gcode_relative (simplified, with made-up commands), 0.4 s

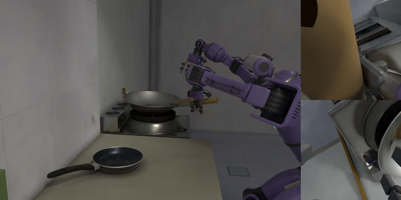R 594 -619 316, 29 12 -95, 53 81 27, 128. L 494 -302 103, 0 -8 -100, 11 99 -8, 0. Camera 336 1398 532, 26 -94 -20, -96 -27 1

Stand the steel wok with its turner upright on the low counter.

T1 G91 G1 X0.1 Y0.1 Z0.0
T2 G91 G1 X0.1 Y0.6 Z41.3 A2.8 B-0.4 C-0.1 S0.0
